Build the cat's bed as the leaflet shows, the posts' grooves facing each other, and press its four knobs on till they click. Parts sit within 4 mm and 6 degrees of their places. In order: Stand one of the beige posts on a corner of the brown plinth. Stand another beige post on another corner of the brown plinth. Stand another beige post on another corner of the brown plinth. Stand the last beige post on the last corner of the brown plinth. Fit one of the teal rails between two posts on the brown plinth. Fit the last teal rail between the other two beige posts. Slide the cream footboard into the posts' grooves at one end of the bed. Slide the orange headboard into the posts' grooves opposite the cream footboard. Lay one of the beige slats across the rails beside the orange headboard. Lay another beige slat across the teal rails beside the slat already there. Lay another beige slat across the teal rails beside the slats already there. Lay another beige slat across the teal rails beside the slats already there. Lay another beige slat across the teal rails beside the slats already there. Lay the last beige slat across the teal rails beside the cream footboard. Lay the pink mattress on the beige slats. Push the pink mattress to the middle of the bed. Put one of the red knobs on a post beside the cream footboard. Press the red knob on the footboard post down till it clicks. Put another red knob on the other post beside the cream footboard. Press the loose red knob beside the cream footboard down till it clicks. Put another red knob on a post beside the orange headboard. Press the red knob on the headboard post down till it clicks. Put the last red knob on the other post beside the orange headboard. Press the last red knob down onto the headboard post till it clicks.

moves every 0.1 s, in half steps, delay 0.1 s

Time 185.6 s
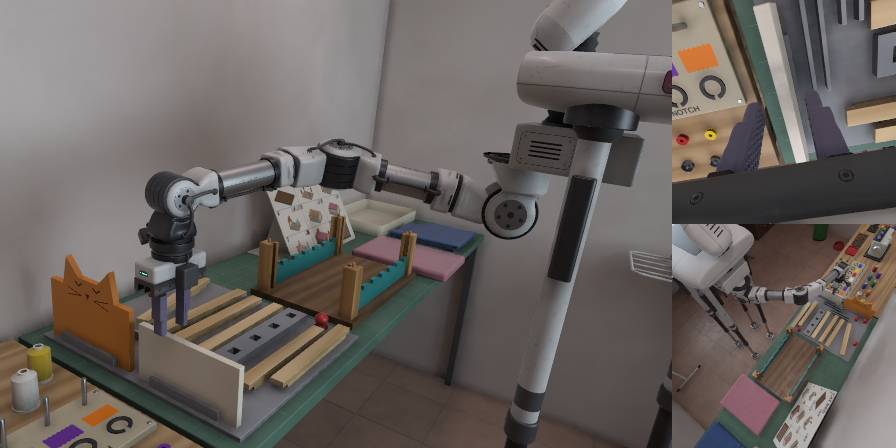C516 R444607433499600500548500588036e504539501

R523552488
R507554495
R501544497
R500524500
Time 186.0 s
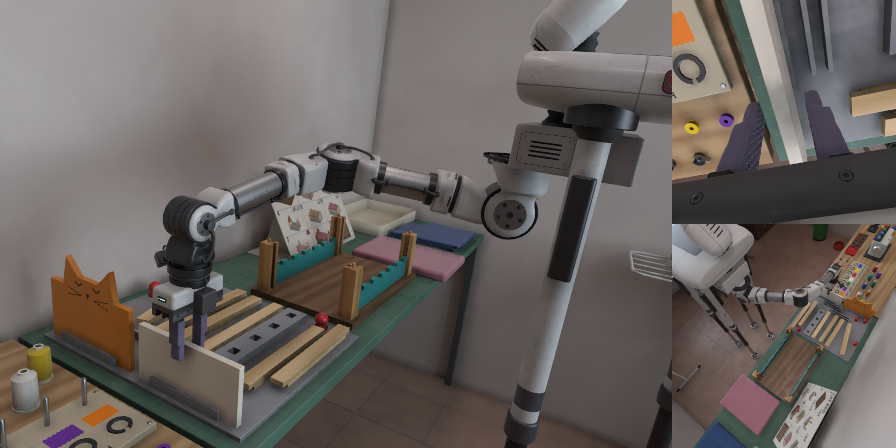C516 R449617431499600500548500588036e504544501

hold
R500500500
R500500500500500500464
hold
hold
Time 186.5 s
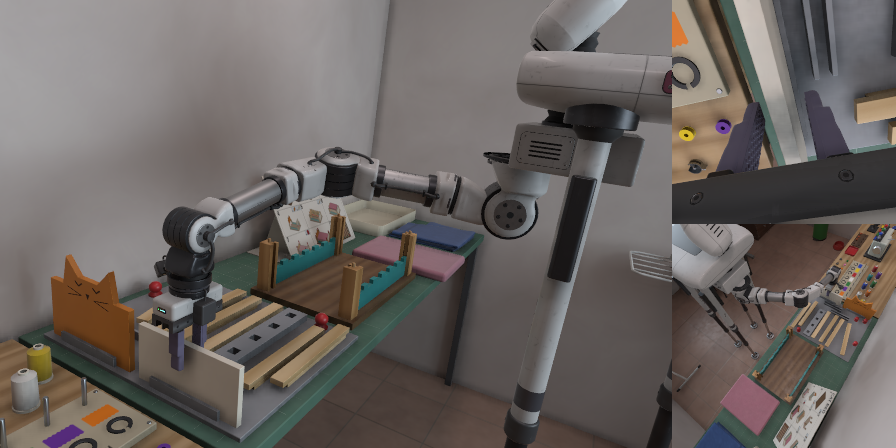C516 R449619431499600500548500588036e504545501

hold
hold
hold
hold
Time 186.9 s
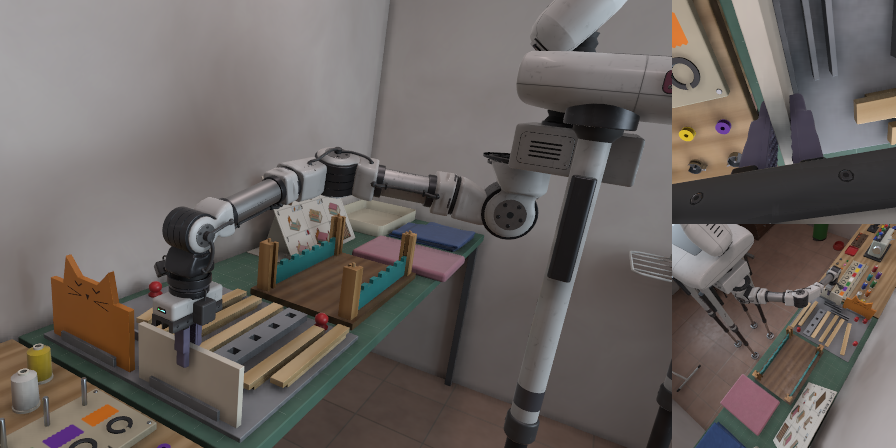C516 R449619431499600500548500588012e504545501

hold
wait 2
R500474500
R501444502
R506416515
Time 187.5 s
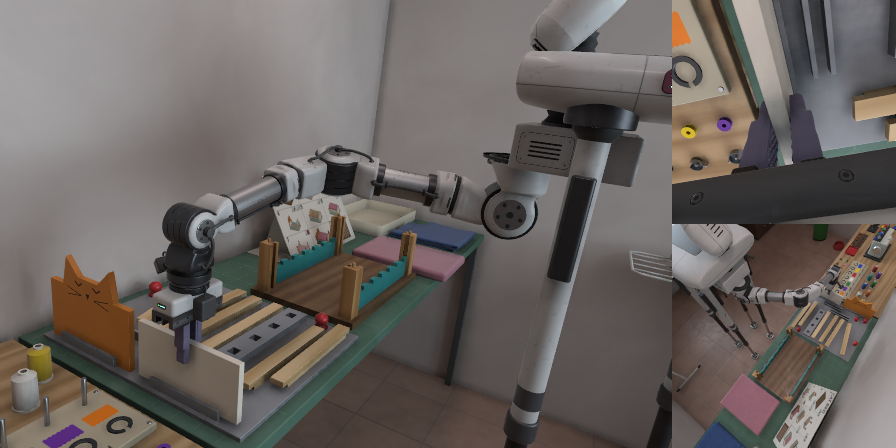C516 R449613431499600500548500588012e504542502

R516404532
R529408564502500499500
R543424590503500497500e533454588
R551444609505500496500e543462601
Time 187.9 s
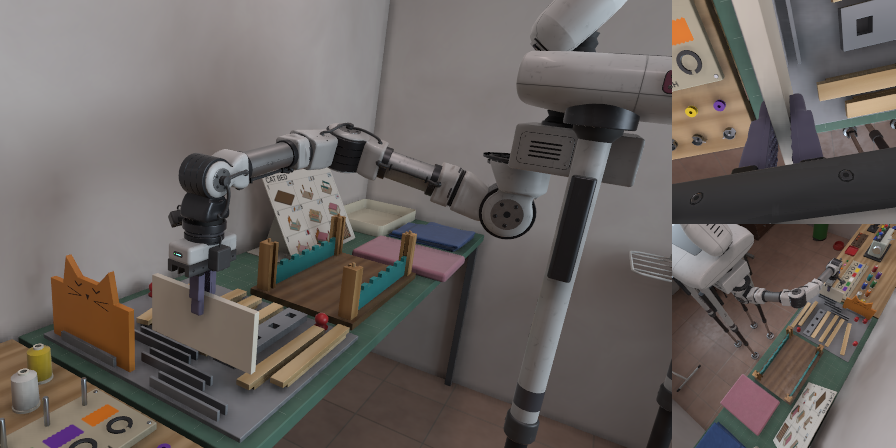C516 R455594444499600501548499588012e509530515

R554460616505500496500
R557470619505500496500
R558478621505500496500
R558480621505500496500
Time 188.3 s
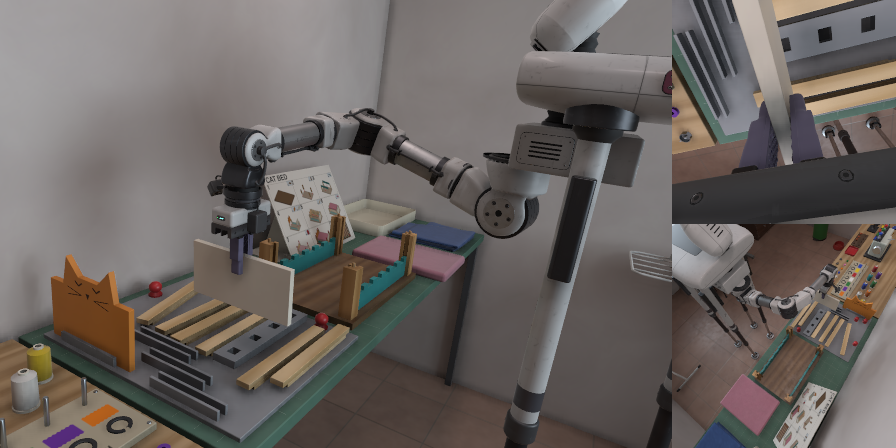C516 R467588469502600505548495588012e522523538

R558482621e575502594
R559482623503500497500e579520595
R557482624505500496500e585512583
R558480621506500498500
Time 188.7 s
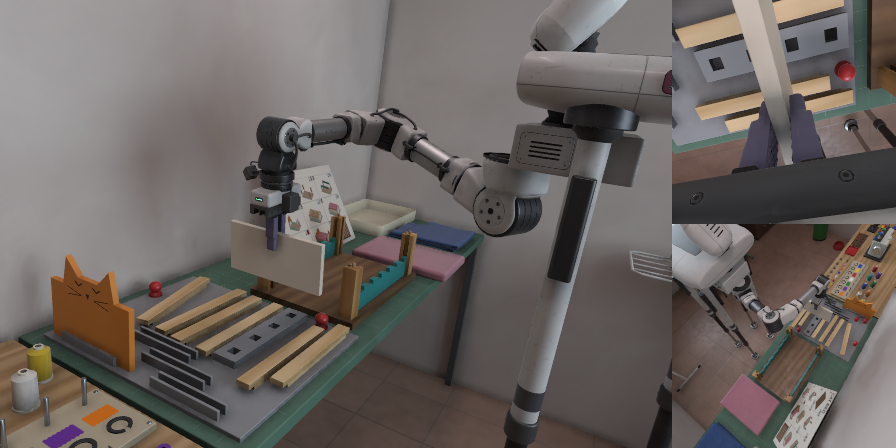C516 R481583499504600509547491588012e539524557

R558480621506500498500
R558482621505500496500
R558482621505500496500
R558482621506500498500
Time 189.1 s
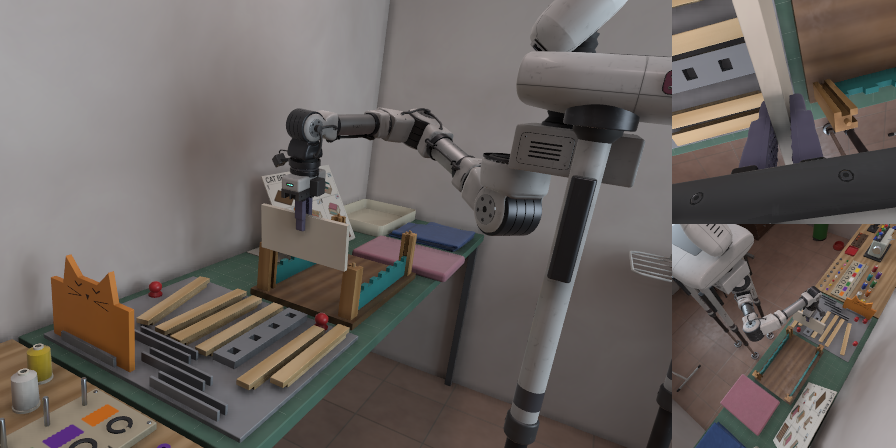C516 R492580522506599511547487587012e562522569

R556480622506502498500e601504533
R556480622
R556482622505500496500
R557482619e593484504
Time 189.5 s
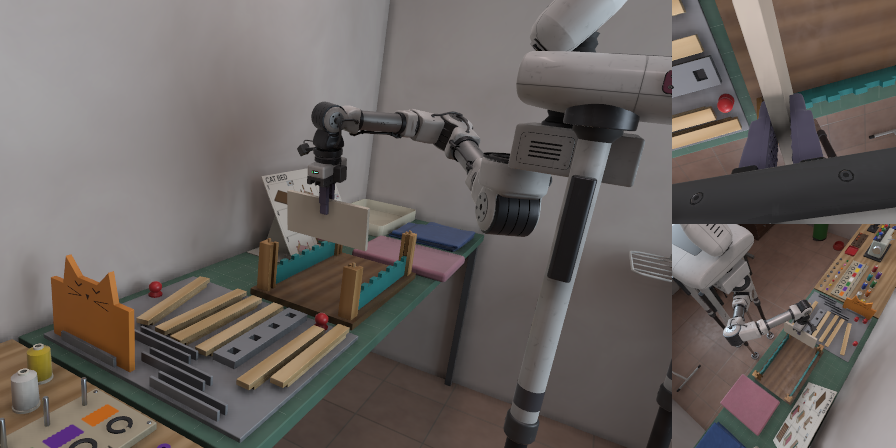C516 R505576549508599515547484587012e584523575

R557482619506500498500
R558480621506500498500
R557480619506500498500
R557482619506500498500
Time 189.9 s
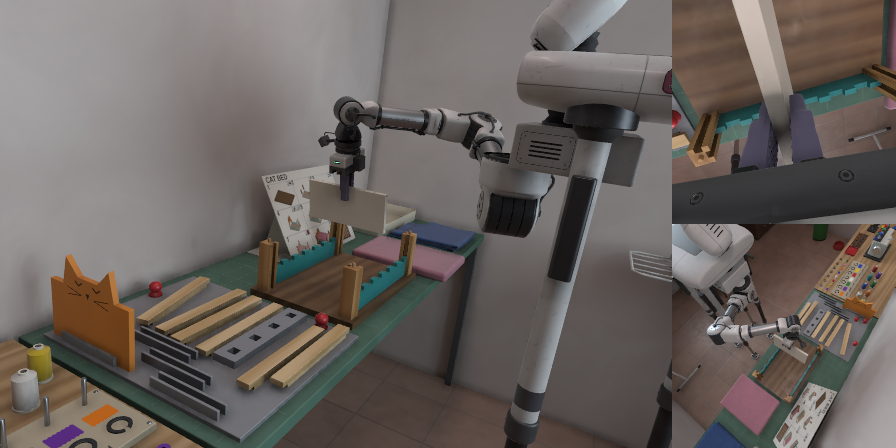C516 R517572575510598518547480586012e601522575

R555484620506500498500
R556488622506500498500
R557496619506500498500
R554514612506500498500
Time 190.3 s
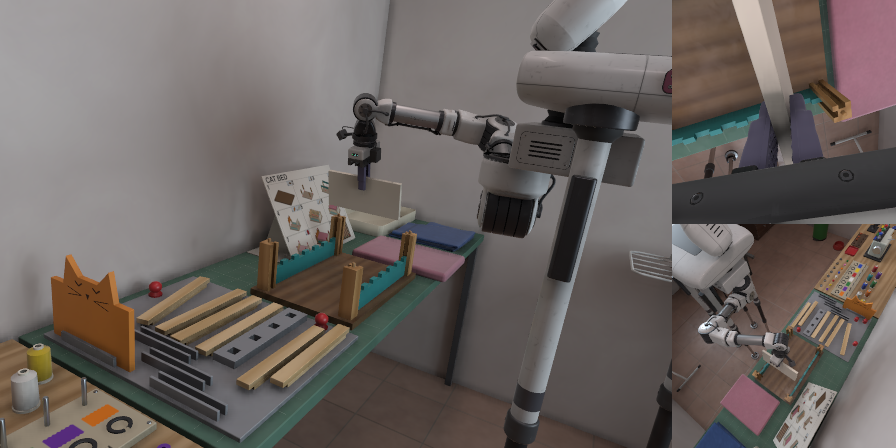C516 R530569601511597521546476585012e612523574

R547534600506502498500
R529550568
R512554534502500499500
R502536510
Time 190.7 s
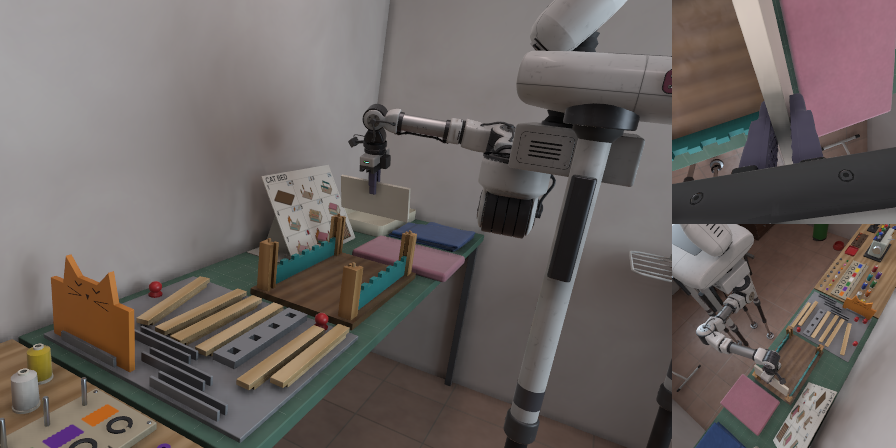C516 R537579617513597523547474585012e615528575

R500512500
hold
hold
R497512499
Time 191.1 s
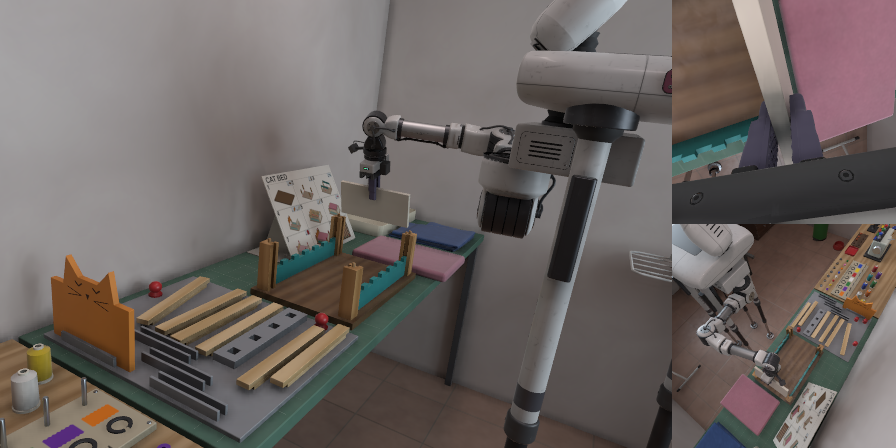C516 R537580617513597523546474585012e616529575

R498522501
R500520500
R499512498
R499506498
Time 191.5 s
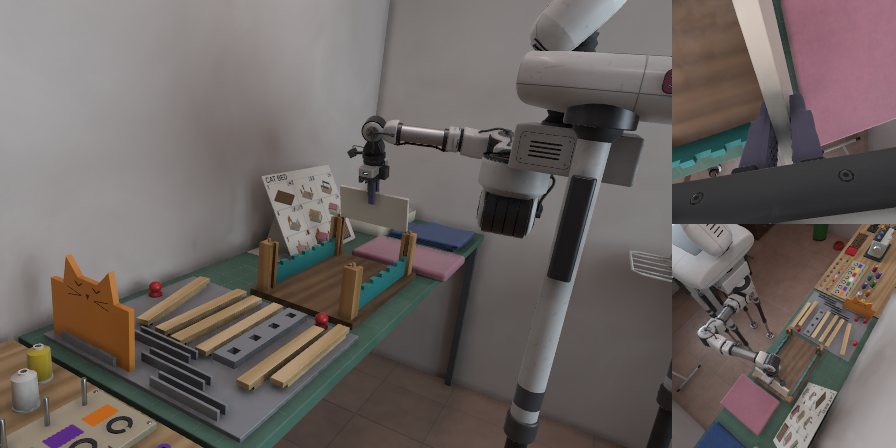C516 R537585617513597523546474585012e616531575

R499504498
R498502496
R498500496
R500500500498500501500
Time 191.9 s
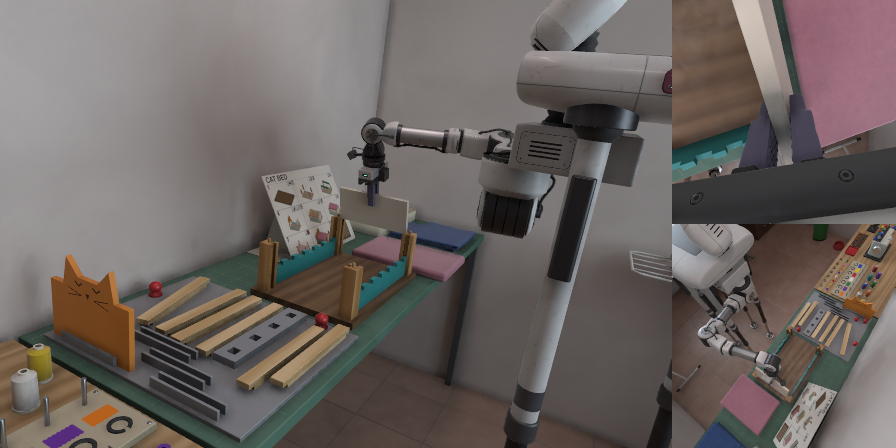C516 R537585616513596523546474585012e616531575

R502502504494500502500
R502502504494500502500
hold
hold
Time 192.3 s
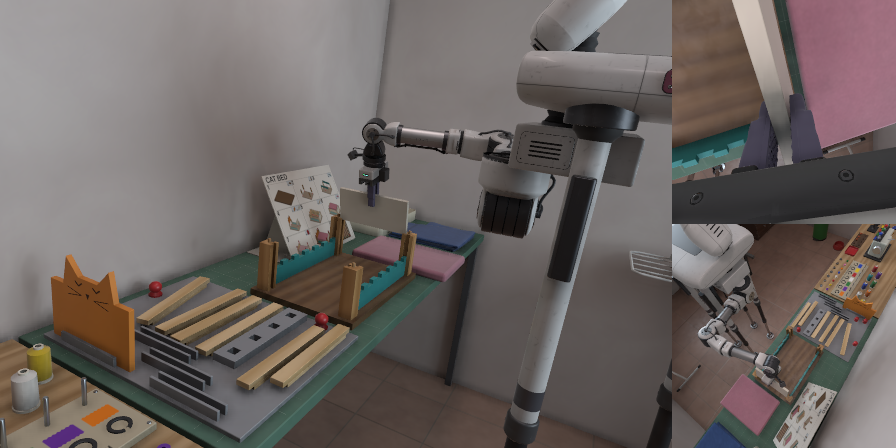C516 R537586617511597520547477585012e616532575

hold
R505504507488500507500
R509512516478500514500
R510524519474500515500
R509534516477500512500
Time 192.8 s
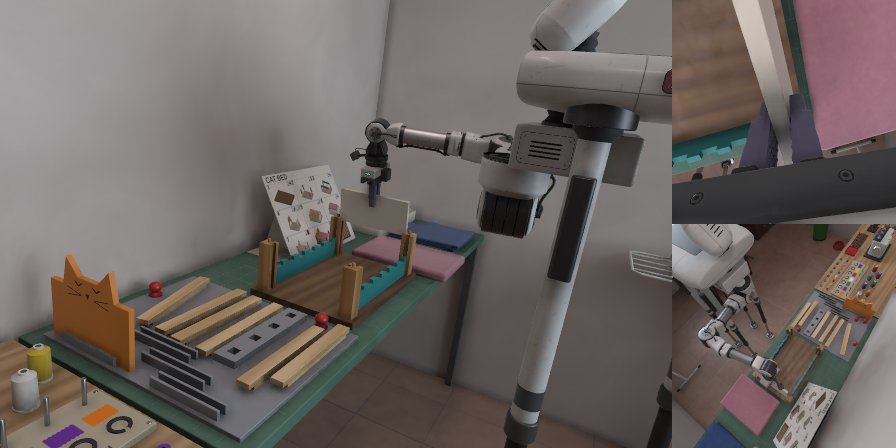C516 R538588619505599509548489587012e617538576

R504550509486500508500
R501562502e505540502
R500568500e503542503
R500568500
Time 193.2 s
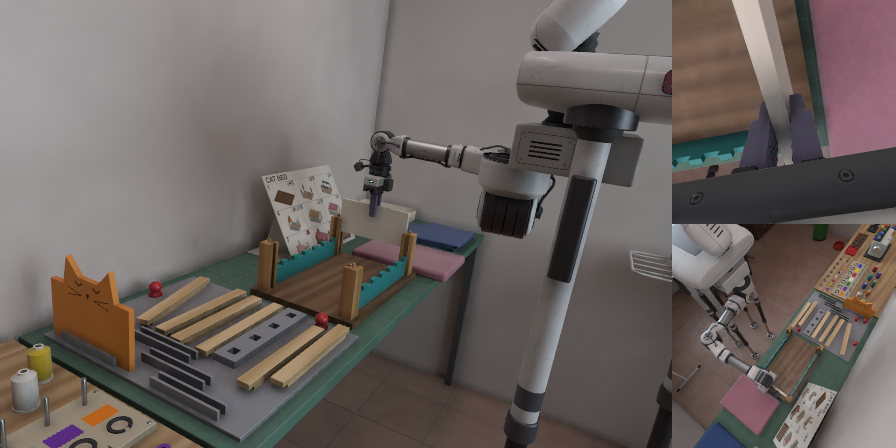C516 R539602621500600501548499588012e618547577

R500566500
R500562500
R499548498
R499532498
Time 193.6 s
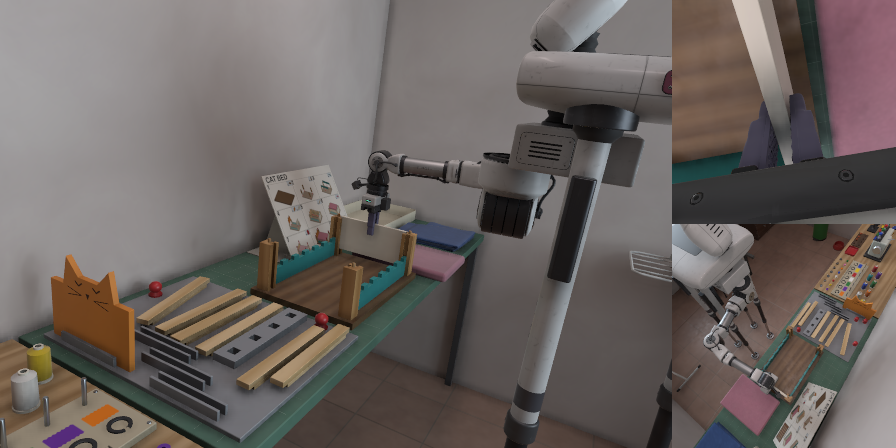C516 R539614621500600501548499588012e618553577

R500514500
R500502500
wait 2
R500500500500500500518
hold
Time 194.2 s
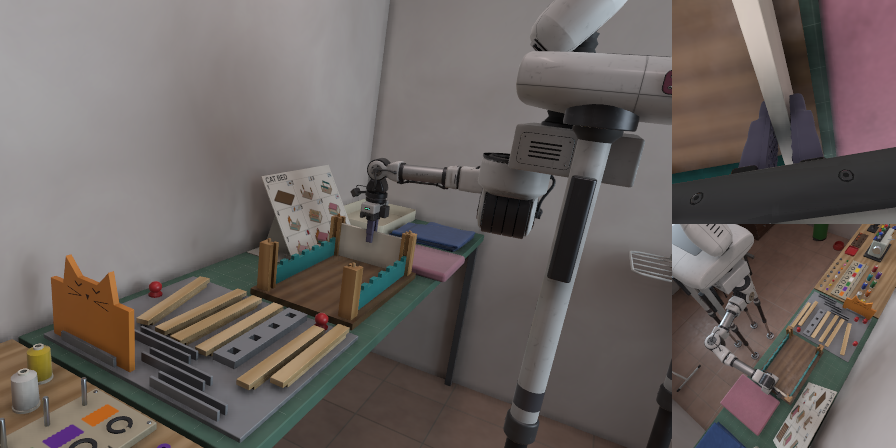C516 R539617621500600501548499588012e618554577

hold
hold
hold
hold
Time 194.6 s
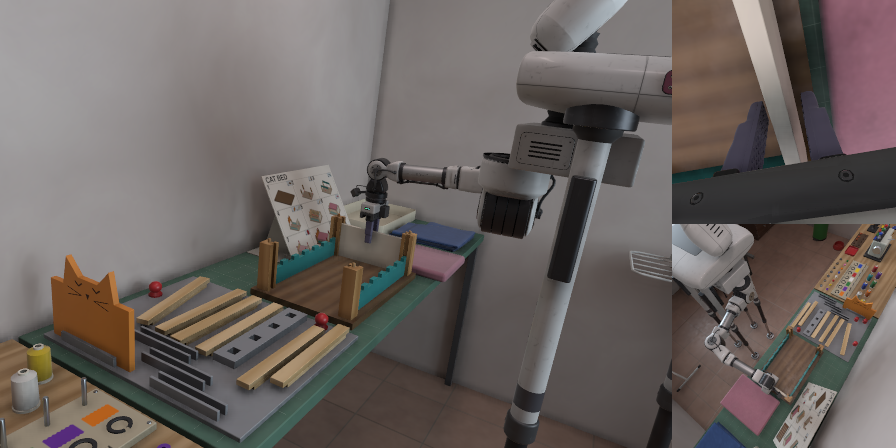C516 R539617621500600501548499588030e618554577

R500474500
R500444500
R496418495
R488404488500500500506
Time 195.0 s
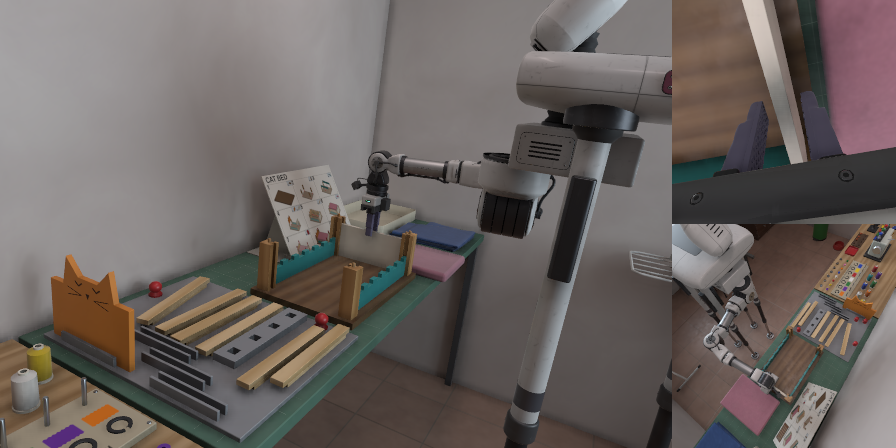C516 R538604620500600501548499588030e618549577

R462408466
R437424444
R419448426
R408470415
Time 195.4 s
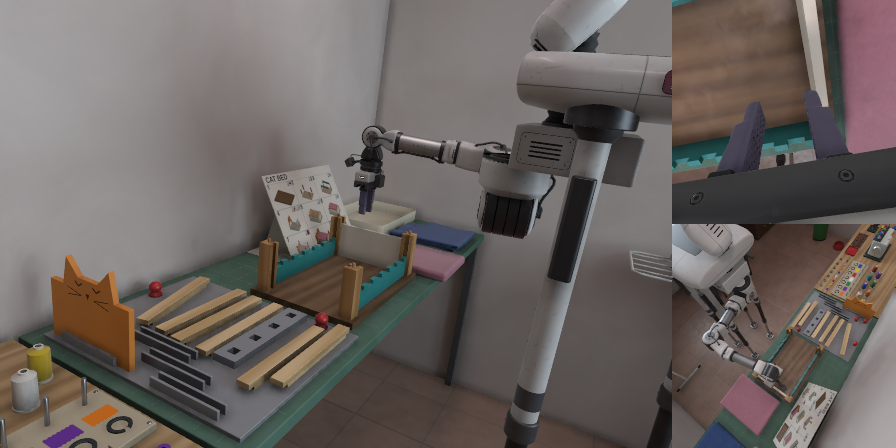C516 R526590609500600501548499588036e611539578

R404486412
R403494411
R403498411e420500506
R404500412e414502502
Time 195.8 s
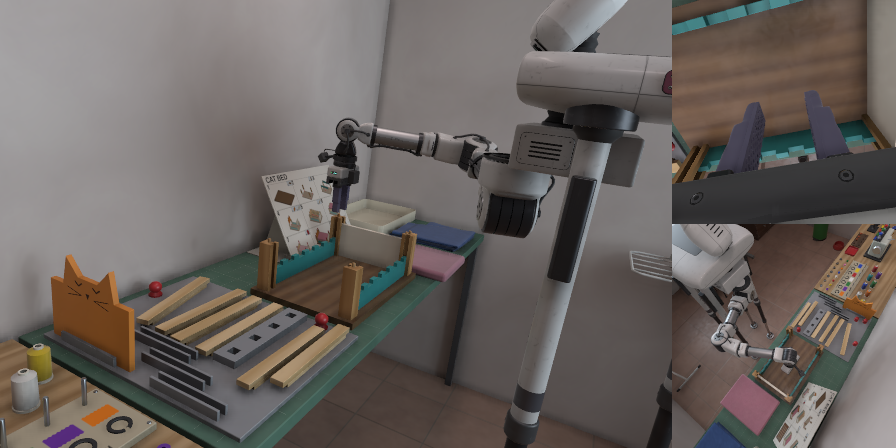C516 R505588590500600501548499588036e595537579

R403500411
R403500411
R403500411
R404500412
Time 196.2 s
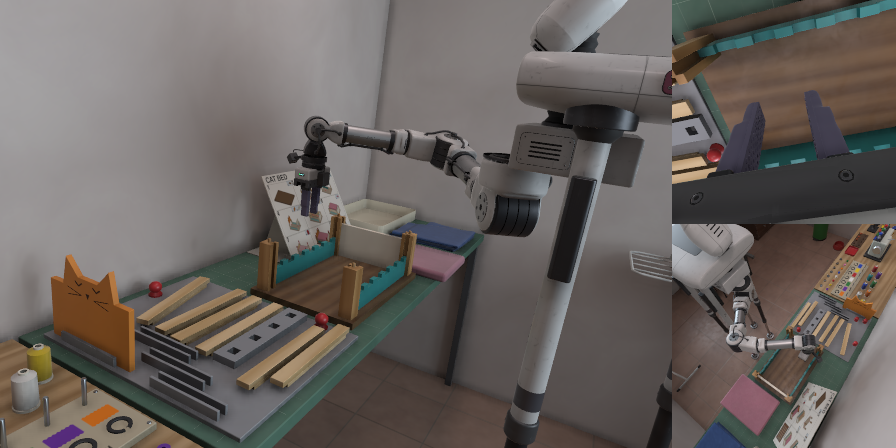C516 R484588570500600501548499588036e574536577

R404500412
R403500411
R403500411
R403500411
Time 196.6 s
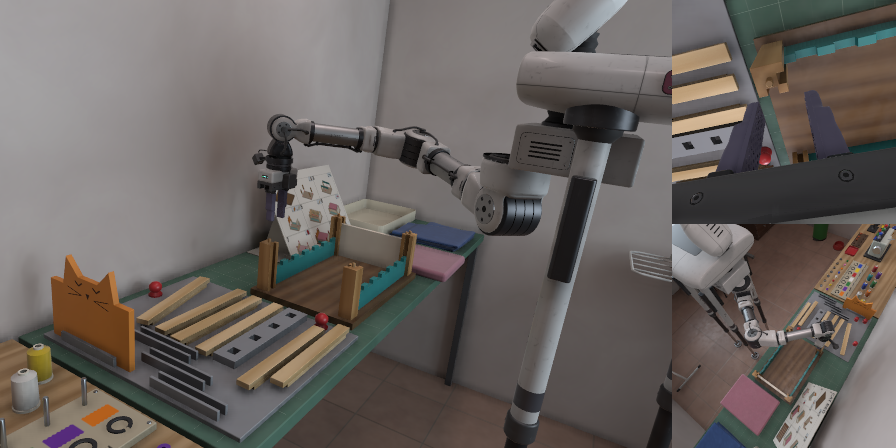C516 R463588551500600501548499588036e552536569

R403502411
R404502412
R402502413
R402502413
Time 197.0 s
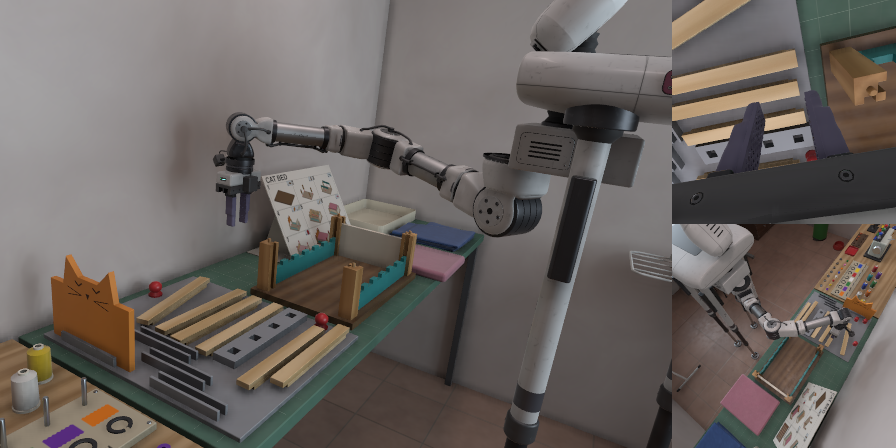C516 R442588531500600501548500588036e530536553

R404502412
R408500415
R422500429
R441502449
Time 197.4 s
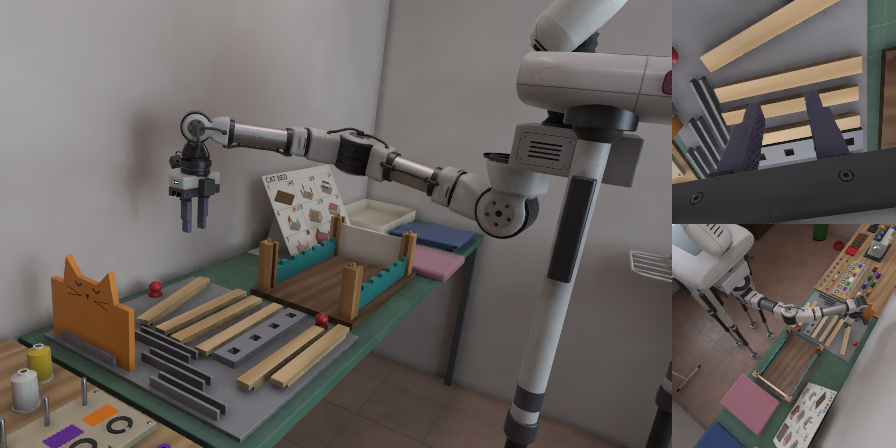C516 R421587511500600500548500588036e512539527

R468502475
hold
hold
hold
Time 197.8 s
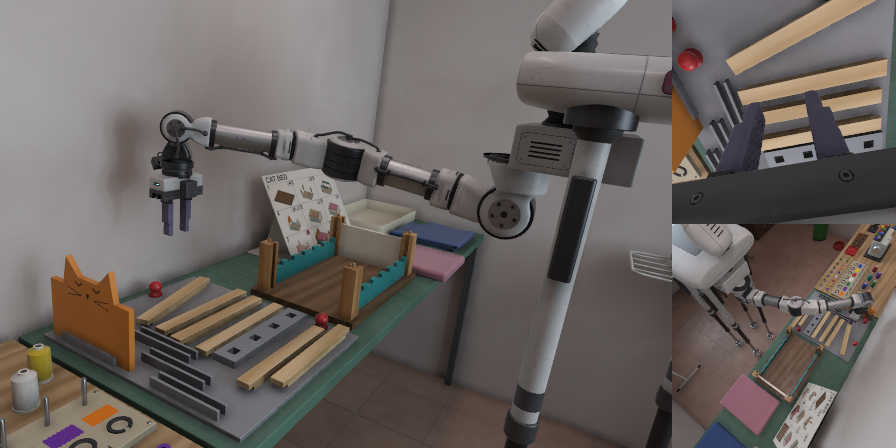C516 R419588509499600500548500588036e508540519

hold
B500503500
B500509500
B500516500
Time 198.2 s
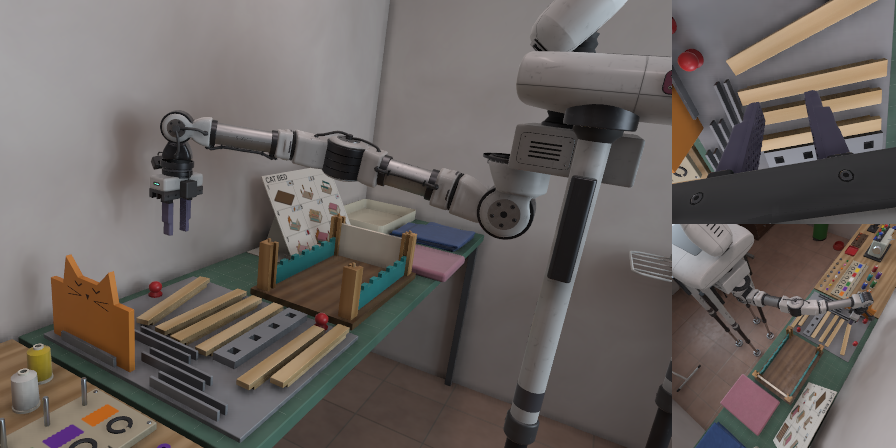C516 R418588509499600500548500588036e508540518

B500522500
B499528500
B499532500
B499536500
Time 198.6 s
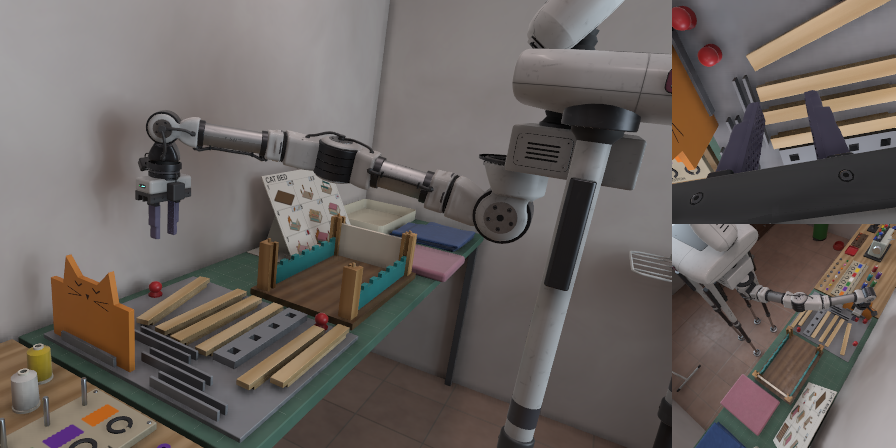C516 R413588498499600500548500588036e502540508

B500539500
B500540500
B499540501
B499540501
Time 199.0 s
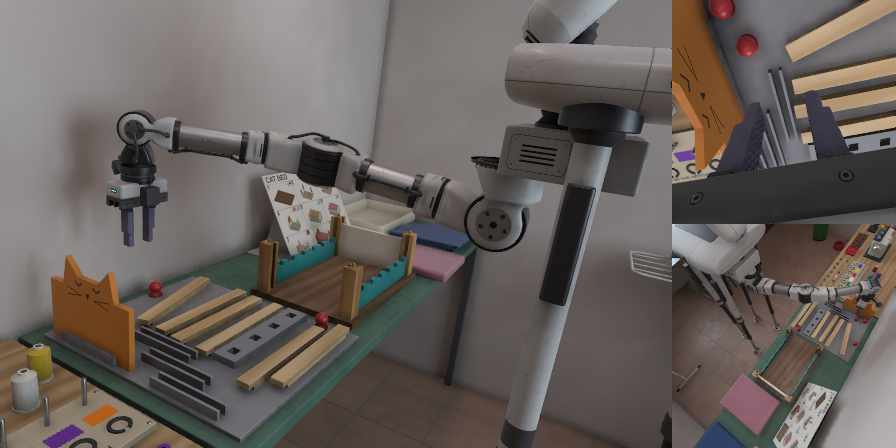C516 R404588482499600500548500588036e494540493

R500498500 B499538500
B500536500
B500532500
B500527500
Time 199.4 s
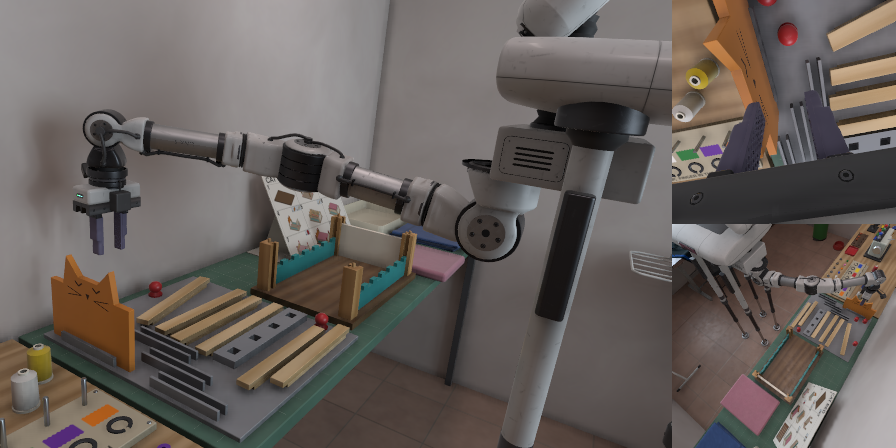C516 R397588468499600500548500588036e487539478

B499522500
B499516500
B500510500
hold
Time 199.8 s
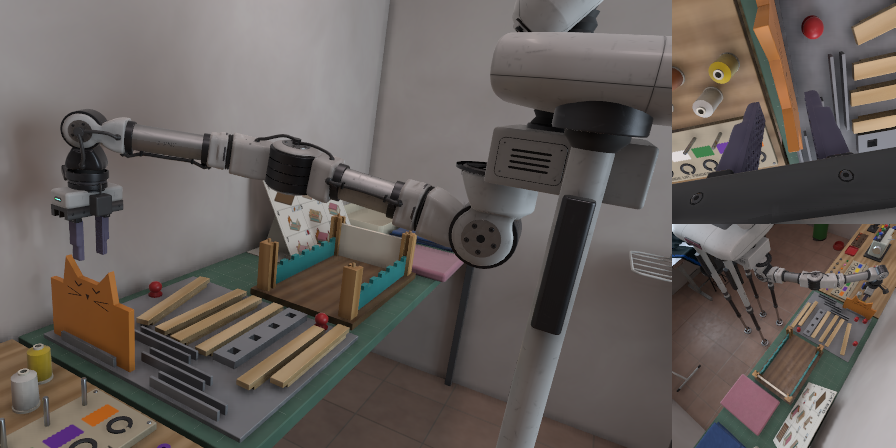C516 R393587461499600501548500588036e483539471

hold
hold
hold
hold
